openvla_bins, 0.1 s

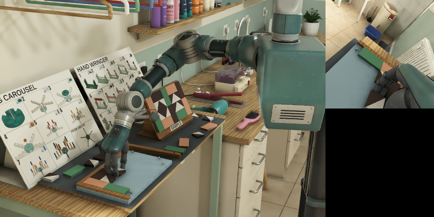R -143 195 1472, -1 94 33, -45 29 -85, 31, tips 15 17 124, 23 64 125, 6 64 125, -10 43 56, -22 42 51. Base. Camera 1609, 1 -94 -34

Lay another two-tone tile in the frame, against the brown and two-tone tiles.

129 127 129 128 128 128 45 127 122 129 129 130 129 128 130 129 128 128 128 128 128 128 128 128 128
